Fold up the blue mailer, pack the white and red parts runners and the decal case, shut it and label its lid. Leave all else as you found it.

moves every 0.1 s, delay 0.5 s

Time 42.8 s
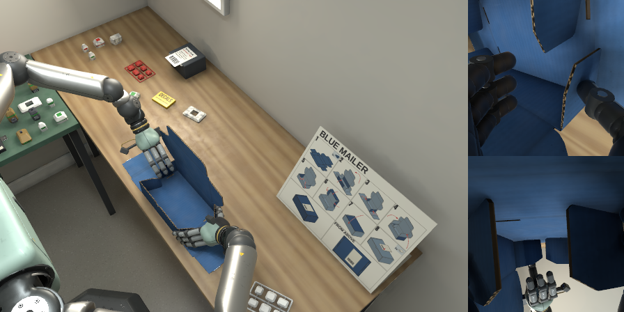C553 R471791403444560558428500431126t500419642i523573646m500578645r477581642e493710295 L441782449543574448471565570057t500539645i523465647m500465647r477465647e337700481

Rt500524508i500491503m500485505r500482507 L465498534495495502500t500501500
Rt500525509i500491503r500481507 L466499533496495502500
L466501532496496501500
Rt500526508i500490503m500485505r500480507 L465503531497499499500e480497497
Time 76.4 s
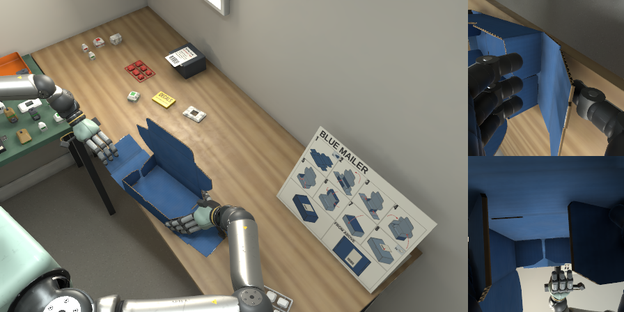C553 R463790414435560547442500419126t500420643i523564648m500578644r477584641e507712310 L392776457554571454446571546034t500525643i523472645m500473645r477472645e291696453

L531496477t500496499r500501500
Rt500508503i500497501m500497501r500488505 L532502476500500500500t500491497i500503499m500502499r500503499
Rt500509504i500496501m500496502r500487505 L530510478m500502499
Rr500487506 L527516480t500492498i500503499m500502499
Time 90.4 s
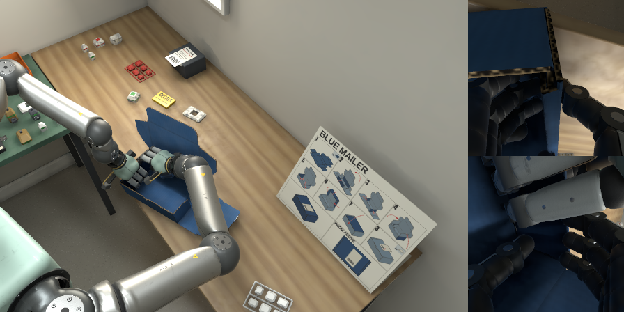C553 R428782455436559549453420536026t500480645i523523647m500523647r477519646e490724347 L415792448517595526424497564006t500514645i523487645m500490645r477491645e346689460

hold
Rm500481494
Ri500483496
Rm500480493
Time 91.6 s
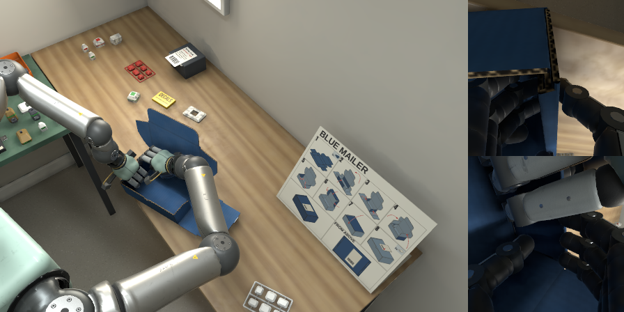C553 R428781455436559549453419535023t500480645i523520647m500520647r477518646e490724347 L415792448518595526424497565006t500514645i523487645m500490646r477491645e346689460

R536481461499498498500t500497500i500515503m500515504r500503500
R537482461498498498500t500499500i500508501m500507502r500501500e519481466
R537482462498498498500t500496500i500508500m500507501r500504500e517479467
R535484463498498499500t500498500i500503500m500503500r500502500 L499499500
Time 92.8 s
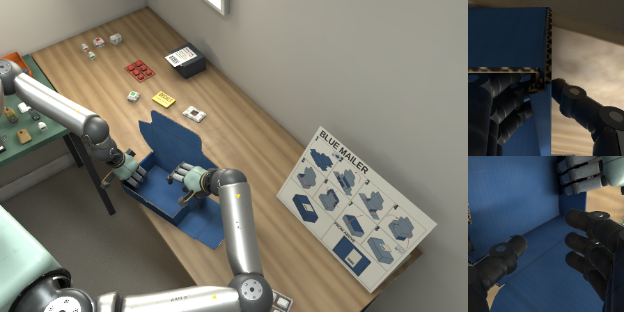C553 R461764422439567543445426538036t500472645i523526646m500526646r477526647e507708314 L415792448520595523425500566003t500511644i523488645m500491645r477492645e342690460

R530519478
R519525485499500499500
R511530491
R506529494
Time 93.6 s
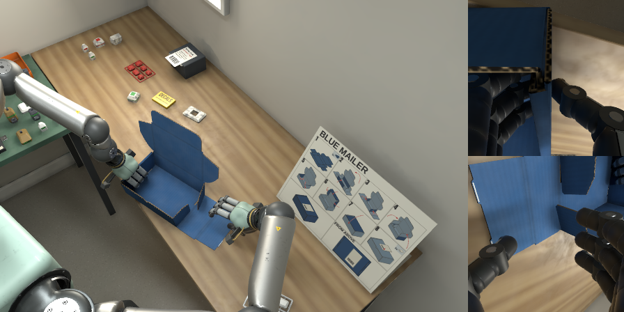C553 R493775398442570541442429540054t500463645i523535646m500535646r477536647e508705298 L415792448520595523425500566003t500511644i523488645m500491645r477492645e342690460

hold
hold
R499498500 L498500500
hold
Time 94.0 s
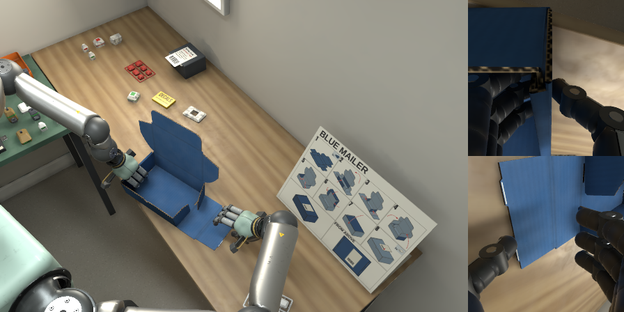C553 R495783396442571540442429540054t500463645i523535646m500535646r477536647e508708299 L415792448520595523425500566003t500511644i523488645m500491645r477492645e342690460

hold
R483498514504498495500t500499500m500501500 L498500499
R469497529507495490500t500498500i500502500m500502500r500502500 L498502499
R463496535509494488500e500501517
R463496535509495488500 L498504500
R464496533508496489500t500498500i500502500m500502500
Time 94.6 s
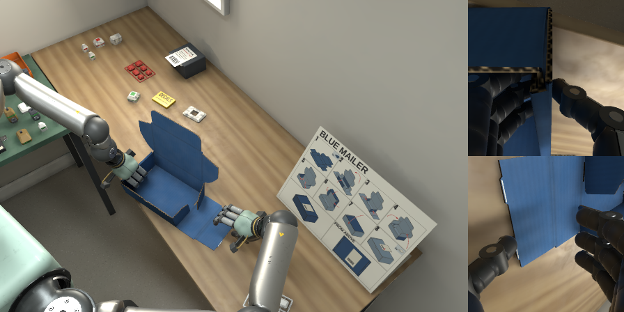C553 R495782396442571540442429540054t500463645i523535646m500535646r477536647e508708299 L415792448520595523425500566003t500511644i523488645m500491645r477492645e342690461

R467497531507496491500r500501500 L498505500
R470497526
R472497521502499498500
R471498516
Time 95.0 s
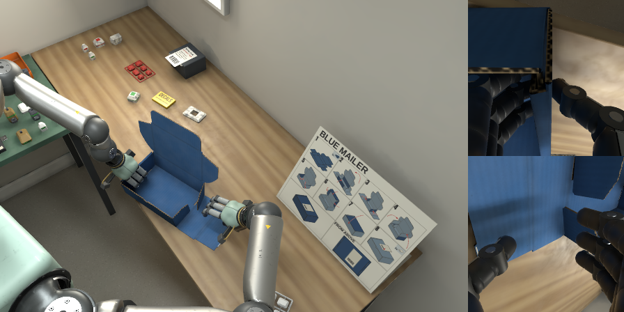C553 R485782407448574543432434531056t500462645i523536646m500536646r477537647e508709303 L415792448520595523425500566003t500511644i523488645m500491645r477492645e342690461

R470499513
R473500516e495501522
R478500522
R486500526
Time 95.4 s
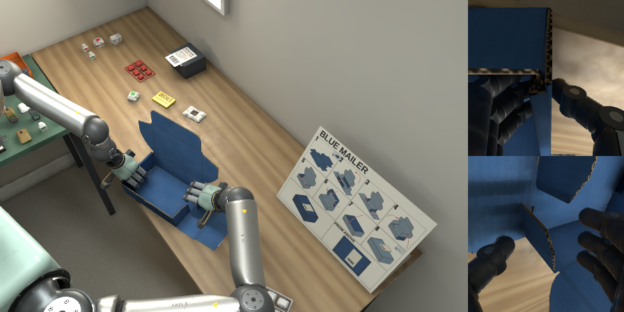C553 R471780420455576548422441521059t500461645i523538646m500538646r477537647e507710312 L415793448521595523425500566003t500511643i523488645m500491645r477492645e342690461

R493500524
R502499501 Lm500520490r500512495
R509499476500501500500
R517499465498502502500t500501500i500499500
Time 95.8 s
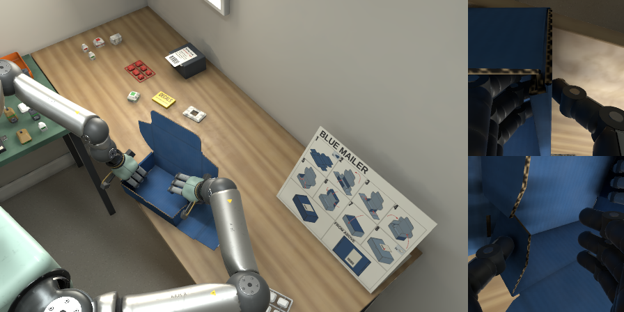C553 R459780427455576548422441520060t500460645i523538646m500538646r477538647e505712320 L415792448521595523425500566003t500511644i523489645m500491645r477492645e342690461

R523499466497502505500t500502500m500499500r500499500
R529499469495503507500t500504500i500498500m500498500r500498500
R534499471493505509500t500510499i500495500m500495500r500495500
R536499472492505509500t500501500i500500501m500499500r500499500e503493480 L498504500
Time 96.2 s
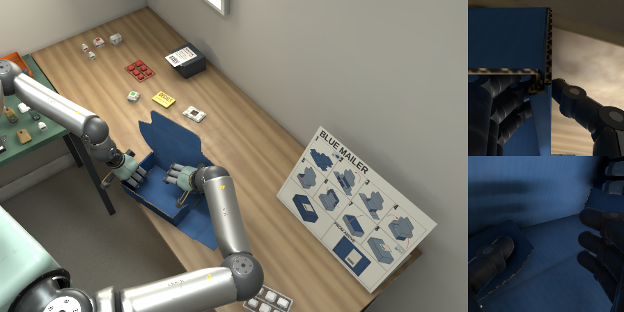C553 R456780435455576548422441520060t500460645i523538646m500538646r477538647e503712327 L415793448521595523425500566003t500511643i523488645m500491645r477492645e342690461

R536501472493504508500i500499500m500499500e503492484 L498502500
R536502471495503507500r500501500 L498500500
R535504469495503506500t500498500 L498499500
R534503469496502505500
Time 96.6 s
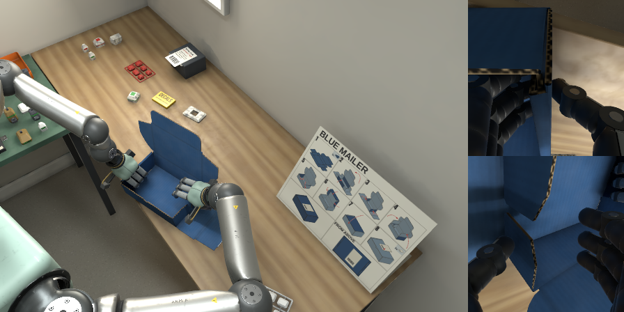C553 R466780420452575546427437526059t500461645i523537646m500537646r477537647e506712313 L415793448521595523425500566003t500511643i523488645m500491645r477492645e342690461

R532503471497501504500
R518502483 L499499499
R505501494
R499499500500500500500
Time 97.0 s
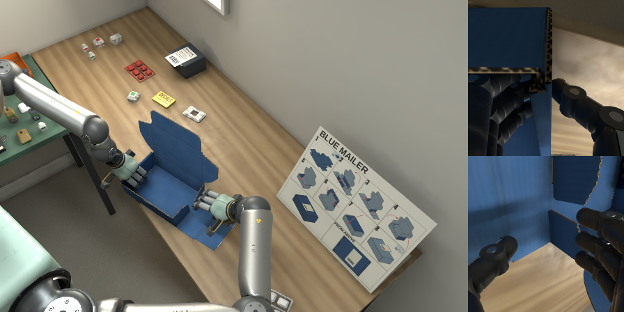C553 R482781407446573543437432537054t500463645i523535647m500535646r477536647e508709303 L415792448520595523425500566003t500511644i523489645m500491645r477492645e342690461

hold
R498500500 L499500500499501499500
R497503500 L497499501494503494500
R496506501 L495499502489505488500
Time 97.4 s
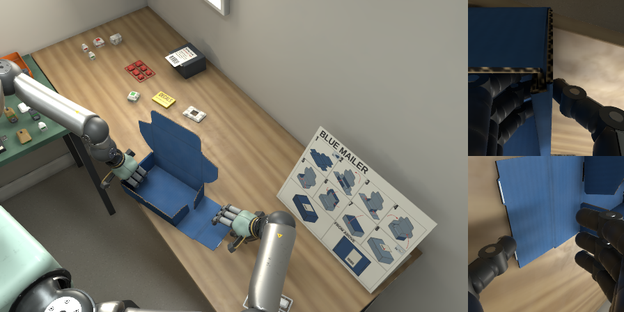C553 R494782396442571541442429541055t500463645i523535646m500535646r477536647e508708298 L415792448520595523425500566003t500511644i523489645m500491645r477492645e342690461

R495507501 L494499504488506485500
R495507501 L494499504488506485500
R494506502 L495499503488506487500t500474485m500521488r500514493
R490505506 L497499502490505489500
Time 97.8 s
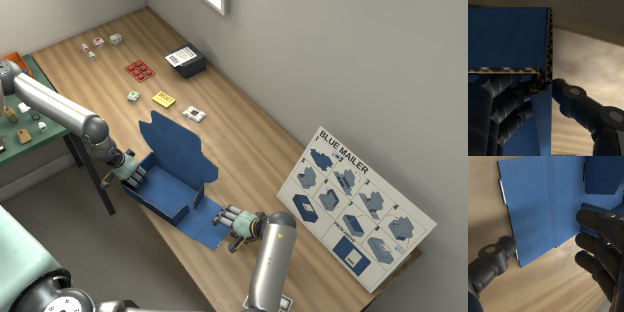C553 R495783396442571541442429541055t500463645i523535646m500535646r477536647e508708298 L415792448521595523425501566003t500511644i523489645m500491645r477492645e341690461

R483502511 L498499501495503493500
R477500514 L499500500499501498500
R480499512 L501500498504497506500e520492504
R488497507 L502500496510494513500
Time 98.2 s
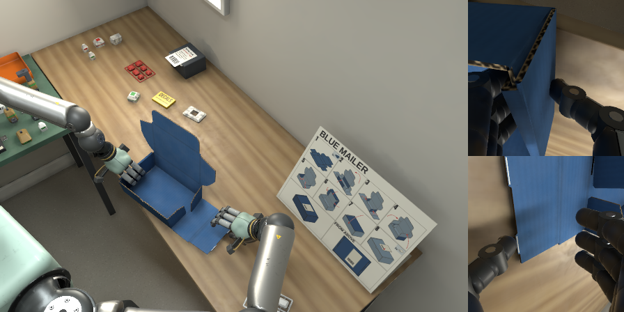C553 R493786397442571541442429541055t500463645i523535646m500535646r477536647e508710299 L414792449540592505433526569002t500510643i523489645m500490646r477491646e319696461

R496497502 L504501495515492519500t500475487m500522488r500516493
R499497499r500499500 L505502495519491522500
R501497499t500501500 L505502495520490524500e602482490
R501496499 L505503495520490524500t500473484m500520489r500513494e607486477
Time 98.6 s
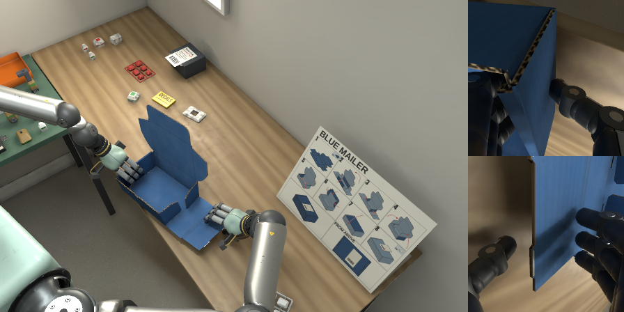C553 R486787401442571541442429541055t500463645i523535646m500535646r477536647e507712301 L413792450548587495439538570002t500510643i523489645m500490646r477490646e310699460

R500493500t500504500i500498500m500498500r500498500 L504504496519490523500e600488465
R497488501t500509499i500496500m500495500r500496499 L503504497516491519500t500470482i500512494m500517491r500511496e584490459
R492476504t500517497i500491499m500491499r500491499 L501503498510495511500e550494471
R488466508t500518495i500491498m500491498r500491498 L499502500504498504500t500468481i500509496r500509497
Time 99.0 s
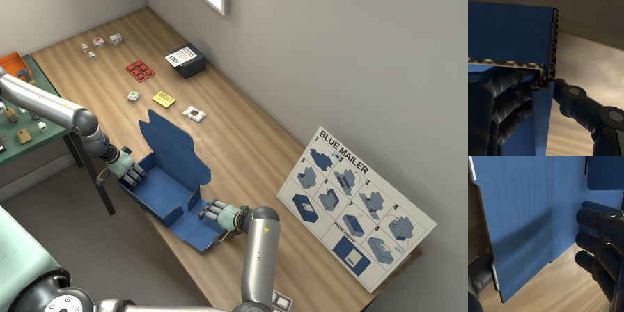C553 R483786403442571541442429541055t500462645i523535646m500535646r477536647e507712302 L414792449525595518426507567003t500512644i523490645m500491645r477491646e335692461

R484466510t500514497i500493499e501486505
R481469512t500494502i500501501m500502501r500502501
R478474514t500489504 L498502500501499502500m500515493r500508498
R474477518i500502501m500502501r500502501 L498502500
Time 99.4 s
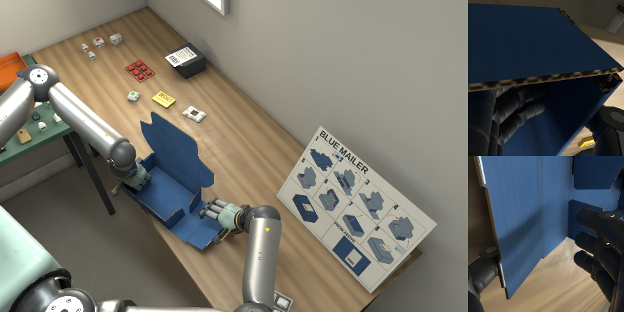C553 R484784403442571541442429541052t500465645i523534646m500534646r477534647e507711302 L416793448492589545423466554003t500515645i523493643m500494643r477493644e374685448

R470483521t500493502
R466488522t500498500i500499500m500499500
R464495523t500504499
R465502523t500509498i500497500m500498500r500498500 Lt500467480i500509497
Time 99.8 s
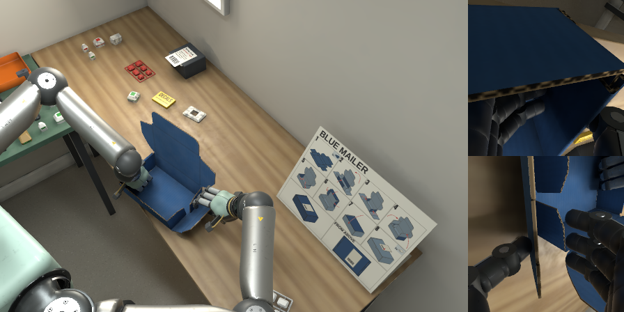C553 R478770407443571541442430541031t500478642i523526645m500526645r477526645e508706303 L416793448489588547423463552004t500515645i523493643m500493643r477494644e378684446

R467511521
R470516519m500498500r500498500e493510523
R478516513t500507499i500498500m500497500r500497500e495508519
R492511505t500506499i500497500m500496500r500496500
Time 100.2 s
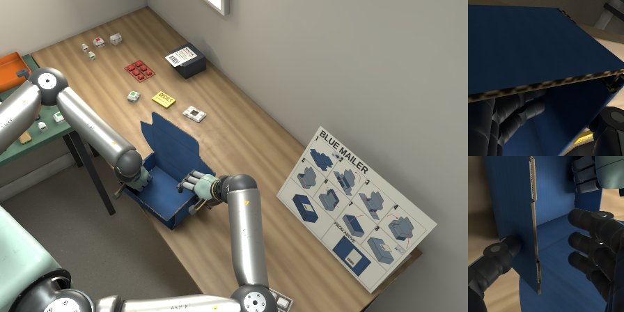C553 R466762416443571541442430541045t500466646i523528646m500529646r477528646e507705311 L416793448489588547423463551004t500515645i523493643m500493643r477493644e378684446

R512498491502500502500t500498501i500501500m500499500r500499500
R529486480503501504500t500493501i500503500m500502500r500503500
R536481474503500505500t500490502m500504500 Lt500466479
R537482473503500505500t500492502i500501500m500502500r500502500
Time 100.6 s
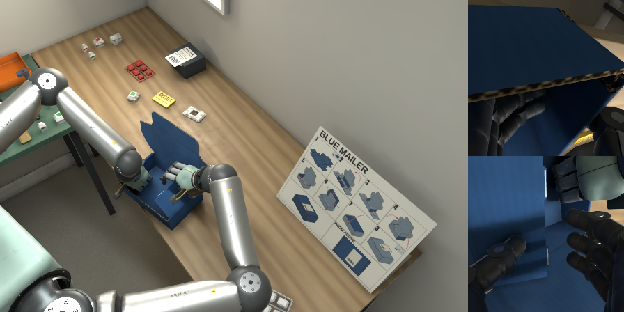C553 R453766425443571541442430541037t500473644i523526646m500527646r477527646e505709321 L416793448489587547423462551004t500515645i523493643m500493643r477494644e378684446

R538490474503500504500t500492501i500503500m500503500r500503500
R539499473503500504500e503495473
R539504472502500504500t500498500i500504500m500503500r500503500
R539506472502500504500m500503500 Lt500466478i500508497m500514494
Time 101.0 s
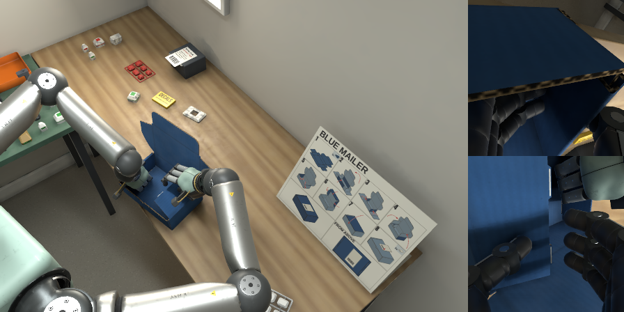C553 R456766423441569542444427540031t500476644i523525646m500525646r477525646e506709316 L416793448489588547423463552004t500515645i523493643m500493643r477493644e378684446

R536511474502500503500i500503500m500503500r500503500
R535517475502500502500
R530525478i500501500
R523532483
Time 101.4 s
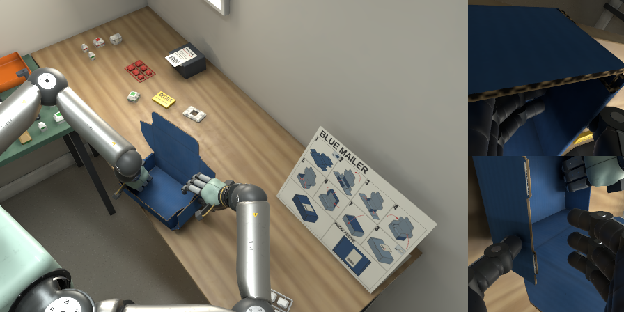C553 R473762411437563545449422536044t500467645i523528646m500528646r477529646e508707302 L416793448489588547423463551004t500515645i523493643m500493643r477493644e378684446

R511537491
R503537497
R498522500
R498507500500500500500
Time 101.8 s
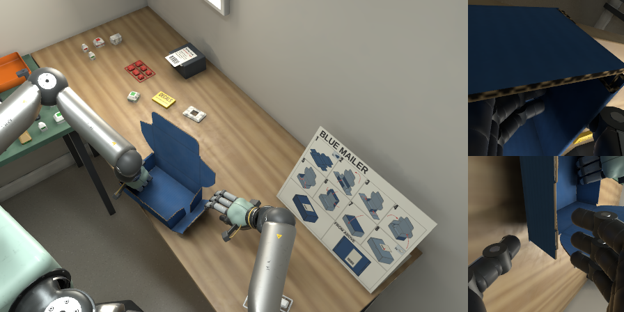C553 R490767399434558548453418533047t500466645i523532646m500531646r477531646e508707294 L416793448489588547423463551004t500515645i523493643m500493643r477493644e378684446

hold
Lt500465477i500508498r500507498
R496498500t500499499i500501500m500502500r500501500
R478496502501503502500
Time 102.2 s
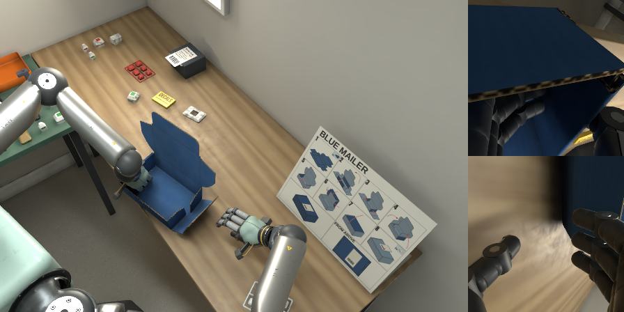C553 R496782394433557547453418533048t500466645i523532646m500532646r477532646e507712296 L416793448489588547423463552004t500515645i523493643m500493643r477493644e378684446

R460494505503506504500i500502500e497509475
R460493510504506504500t500498500r500502500
R466491516504503505500
R465491523503501505500
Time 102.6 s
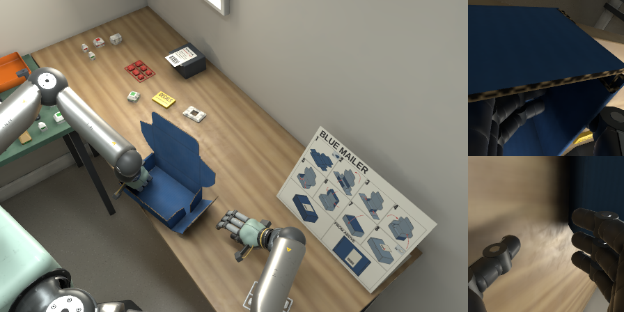C553 R496784394433557547453418533048t500466645i523532646m500532646r477532646e507713297 L416793448489588547423463552004t500515645i523493643m500493643r477493644e378684446

R463490528503501503500 Lt500465476m500513494
R464491527501500500500
R469493524498500497500t500502500i500499500m500499500r500499500
R472498522495500493500t500503500
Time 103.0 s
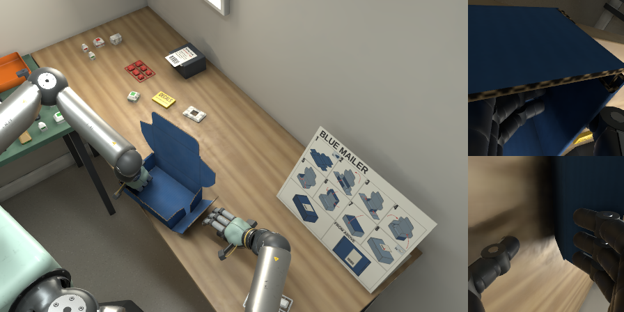C553 R484782397434553553459415533050t500465644i523533646m500533646r477533646e506715289 L416793448489588547423463551004t500515645i523492644m500493643r477493645e378684446

R473501520493500489500t500509499i500496500m500496500r500496500e501494529
R479502512492501485500t500517496i500491499m500492499r500491499
R486502505492501481500t500518495i500490498m500490498r500490498
R488502501492501479500t500498501i500500501m500501501r500500501 Li500507498m500513496r500506499
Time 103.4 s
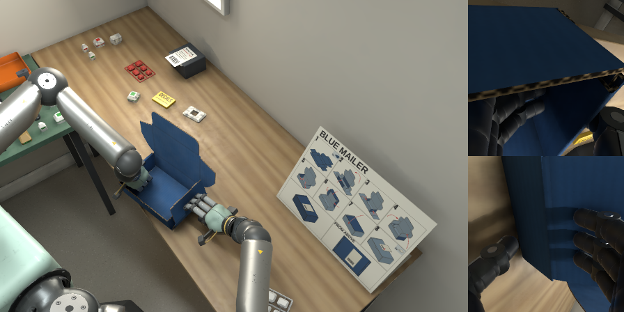C553 R469778408432548556463412530051t500464645i523533646m500533646r477534646e505720294 L416793448489588547423463551004t500515645i523492644m500493643r477493644e378684446

R487502501492501478500i500501500m500503501r500503501 L499502500500500500500
R488503501491501478500i500502501 L499501500497501497500e495495502
R490506500491503478500t500499500m500499500r500500501 L498501501494503494500e484489507
R492507499491504478500t500507499i500497500m500496500r500497500 L498501501492504491500
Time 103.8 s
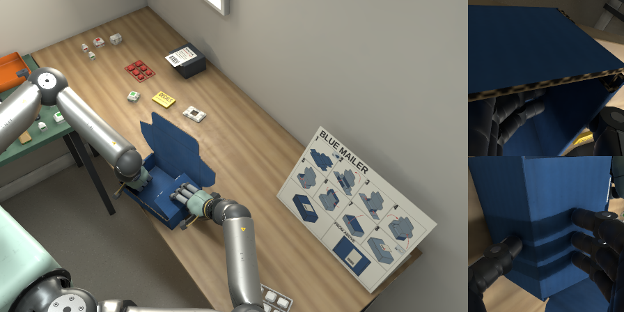C553 R459779416441563551450422539044t500469644i523531646m500530646r477530646e506718304 L416793448489588547423463551004t500515645i523492644m500493643r477493644e378684446

R493509498491504478500 L498500501492504490500
R494512498491504477500i500495500r500497499e481481553 L498500501492504490500e464498515
R494514497491504478500e475474556 L498500501491504491500i500509496m500514493r500509497
R496515497491505479500e468469558 L499500501491504490500
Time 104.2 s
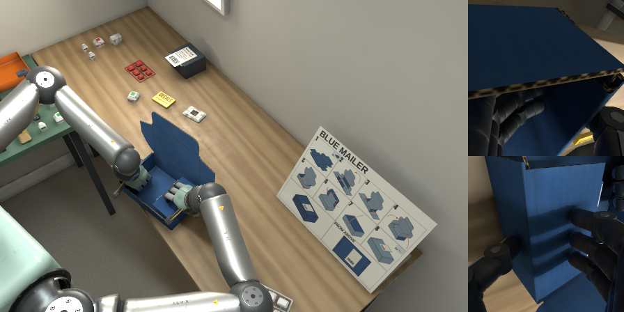C553 R456780416465584543431447548045t500467645i523530646m500530647r477529646e506711316 L415793448491589545423465553004t500515645i523492644m500493644r477493645e376683447

R498513498492506480500t500507499i500497500m500498500r500498500e462471556 L499500501492504490500
R500511498493505485500t500507499i500497500r500498500e467481542 L499500500495502494500
R502509497494503491500t500508499i500496500m500497500r500497500e478490525 Li500512495m500517492r500511496
R504506496t500509498i500495499m500497499r500497499e487492513
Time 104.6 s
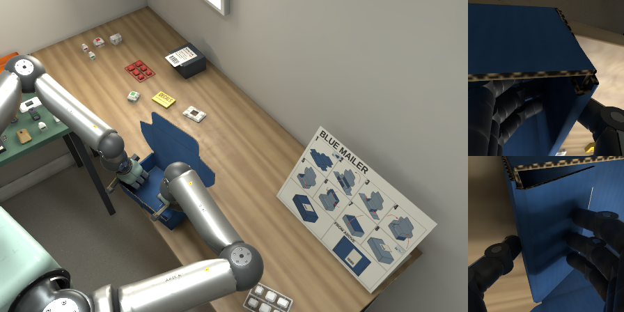C553 R455783416496594533422477558040t500469645i523531646m500526646r477526646e501704335 L415792448507594534422483561003t500513644i523491645m500492645r477492646e361680454

R504503496t500509498i500494499m500496499r500496499e495492504
R503501496t500509498i500494499m500495499r500495499e498494501
R503501497t500508498i500494499m500495499e498493501
Rt500508498i500493499m500494499r500496500e498493501
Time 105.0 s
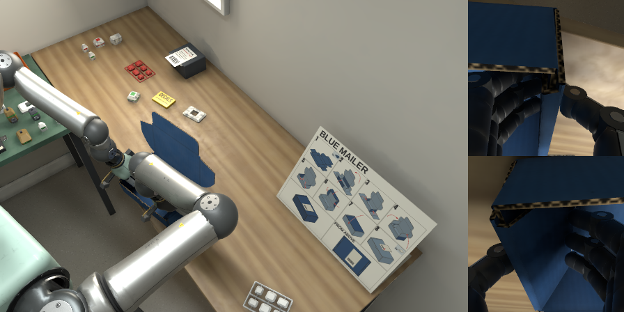C553 R455789415524595521424505565035t500472644i523528646m500525646r477525646e488693356 L414793449520595523425500566003t500511643i523490645m500490645r477491646e346681458

R501500498t500508498i500493499m500494499r500496500
R501499498502499503500t500509498i500493499m500494499r500496500
R501499497505498506500t500510498i500493499m500494499r500496500
R501499497506497508500t500510497i500494499m500494499r500496499
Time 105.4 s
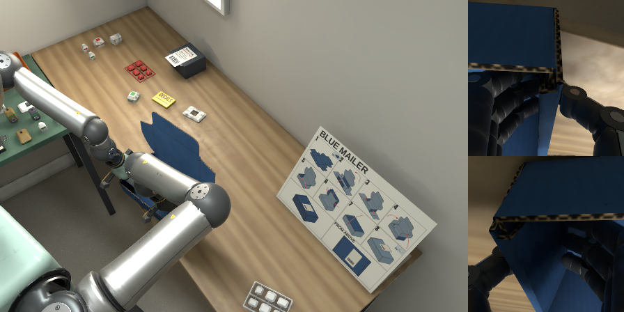C553 R456790414528595517425510566026t500478643i523524646m500522646r477521645e485689359 L415793448520595523425500566003t500511643i523490645m500490645r477491646e346681458

R501499498506496508500t500511497i500493499m500493499r500495499 Lt500470480r500512495
R501499498506496508500t500511496i500492498m500492498r500494498
R501499498507497508500t500512496i500492498m500492497r500493498e518504473
R500499498507497507500t500513495i500492497m500491497r500493498
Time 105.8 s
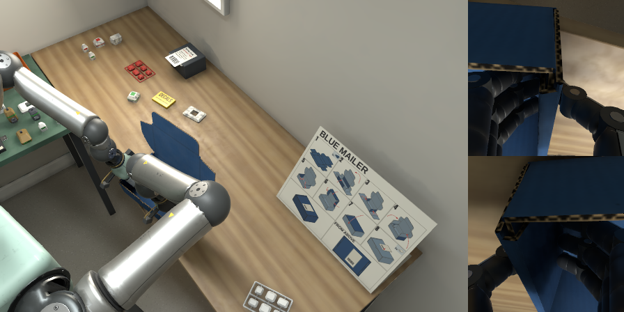C553 R457790413526595518425508565019t500481643i523520645m500518645r477516645e486687358 L415793449520595523425500566003t500511643i523490645m500490645r477491646e346681458

R500498498506497507500t500513495i500492497r500493498
R500498498506497508500t500513495m500492498r500493498
R500498499505497507500t500513495i500494499m500493498r500493498
R499500500500500500500t500514495i500494499m500493498r500492498
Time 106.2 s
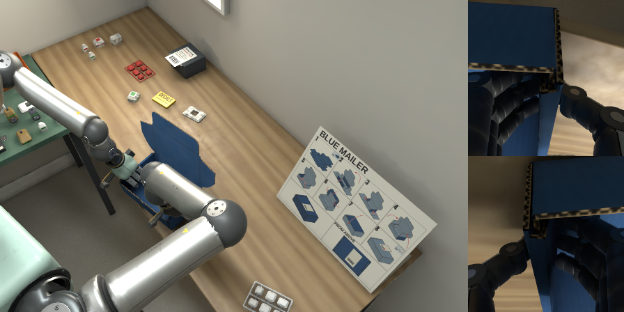C553 R457790413514595528421493561013t500485643i523517646m500515646r477514645e495689346 L415793449520595523425500566003t500511643i523490645m500490645r477491646e346681458

R497502501494503493500t500515494i500493498m500492497r500491497
R495502503491505489500t500516493i500492497m500491497r500490496
R496503504491505488500t500517492i500491497r500490496
R497503502494503492500t500518492
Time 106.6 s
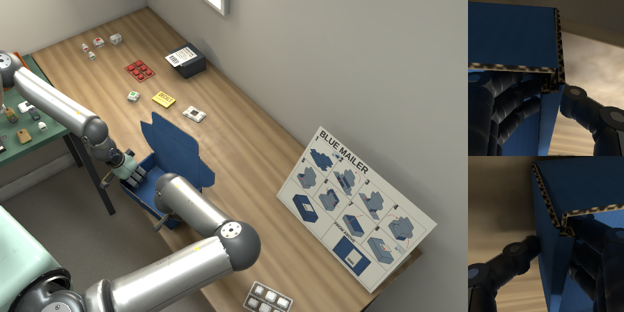C553 R458790412503593537420479557005t500488642i523511644m500511645r477511644e501691335 L415793449520595523425500566003t500511643i523490645m500491645r477491646e346681458

Rt500519491i500492497m500492497
R499503500t500521490r500490496
hold
Rt500522488i500491496m500491496 L501499499
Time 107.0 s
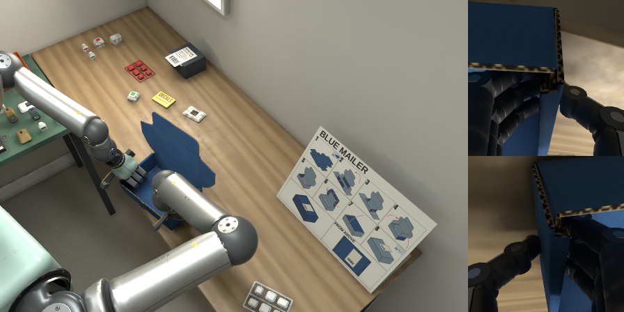C553 R458790412510594532421488560004t500488643i523510644m500510645r477510645e497690342 L415793448520595523425500566003t500511643i523490645m500491645r477491646e346681458

R499501504500501500500r500489495 L503499504500501500500
R499499509500503500500t500523488i500490496m500490496 L505499511500503500500t500470481m500518491
R499499516500504500500 L507498519500504500500
R499499520500505500500t500525486i500489495r500488494 L508498525500505500500e490512504
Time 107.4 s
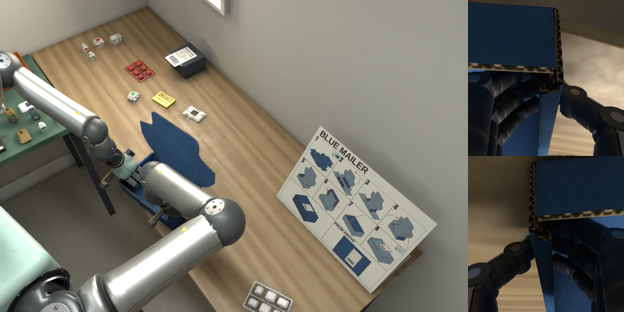C553 R458790413517595526422497562004t500488643i523509644m500509645r477509645e493689349 L414793449520595523425500566003t500511643i523490645m500491645r477491646e346681458

R499499522500506500500 L509499527500505500500
R499499522500506500500 L509499528500505500500
R499499522500505499500t500526485i500488494m500489495r500487494 L510498528500506500500
R500499522500505499500e484500517 L510498526500506499500
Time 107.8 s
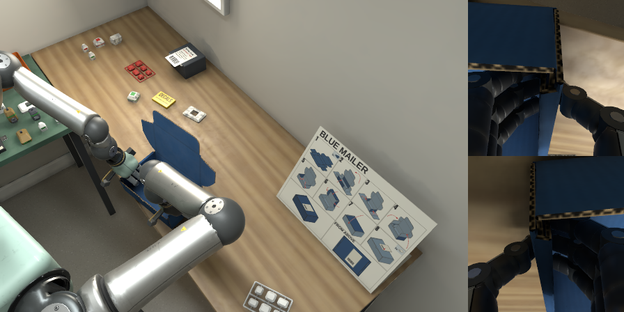C553 R458790414517595526423496564004t500488643i523509644m500509645r477509645e492689350 L415793451520595523426500567003t500511643i523490645m500491645r477491646e345681459

R500499522500506500500 L510498527500505499500
R499499521501506500500 L509498526500505500500
R499500520501505500500 L509499524500505500500
R499501517500504500500 L508499520501505500500
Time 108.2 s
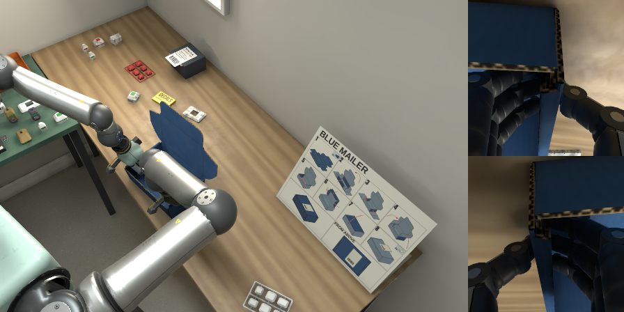C553 R458790423519595524428497570004t500488643i523509644m500509645r477509644e488690356 L419793463522595521431500572003t500511643i523490645m500491645r477491646e341685460

R499502512500503500500 L507499515e507506500
R499503509500503500500 L505499510500502500500e504510501
L503499504e502508501
Le503503500
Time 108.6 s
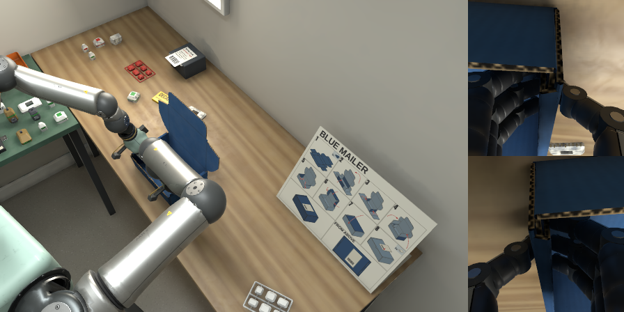C553 R459790433521595523434497575004t500488643i523509644m500509645r477509644e482690362 L423793475524595519437500578003t500511643i523490645m500491645r477491646e341686460

R499503500
hold
R499503500500500500500 Lt500472483i500511495
Lt500477487i500508497m500514493r500508497
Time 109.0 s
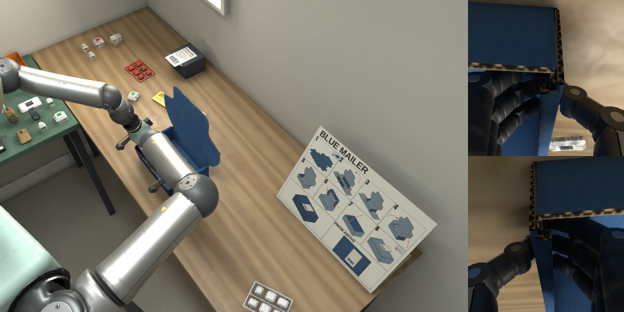C553 R459790438522595521438497578003t500488643i523509644m500509645r477509644e478691366 L425793483524595518441500581003t500511643i523490645m500491645r477491646e342689460

Ri500487494m500490496r500486494 Lt500484492i500506498m500510496r500506498
Lt500494498i500502500m500504499r500502500
Lt500500499i500499500m500499500r500499500
Lt500500499
Lt500500499
Li500499500m500499500r500499500
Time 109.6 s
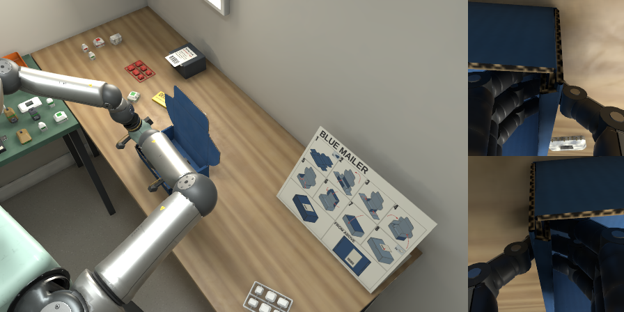C553 R459790439522595522438497578003t500488643i523509644m500509645r477508644e478691366 L425793483525595518441500581004t500512643i523490645m500490645r477491646e342689460

Lt500500499i500498500m500498500r500498500
Lt500503500i500495500m500494500r500494500
Lt500506501i500494501m500493501r500492501
Lt500507501i500494501r500493500
Lt500506501m500496501
Rt500526486i500486493r500486493 Lt500503501r500498500
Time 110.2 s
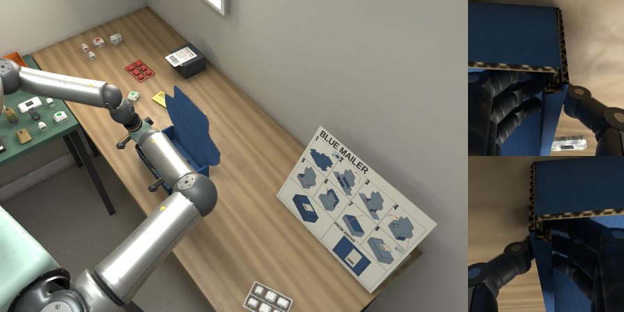C553 R459790439522595522438497578003t500488643i523509644m500509645r477508644e478691366 L425793483524595518441500581008t500515644i523489645m500489645r477489646e342689460

Lt500500501i500499500
hold
hold
hold
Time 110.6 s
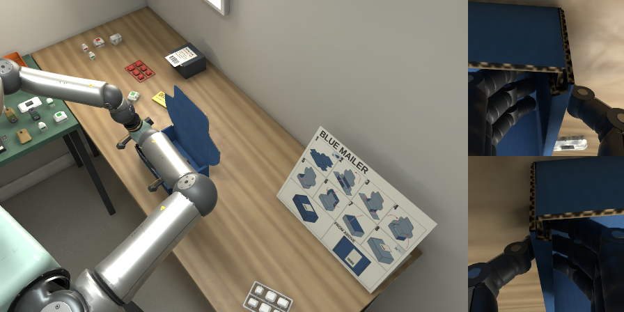C553 R459790439522595522438496578003t500488643i523509644m500509645r477509644e478691366 L426793483525595518441500581018t500519644i523483646m500483646r477483647e343689460

L499498500501500498500t500498500i500499500m500501500r500501500
L499496501501499496500t500496499i500502500r500502500
Rm500491497 L499495502501499495500t500486495i500508498m500507498r500507498
L499495501501499494500t500475488i500514495m500513495r500513495
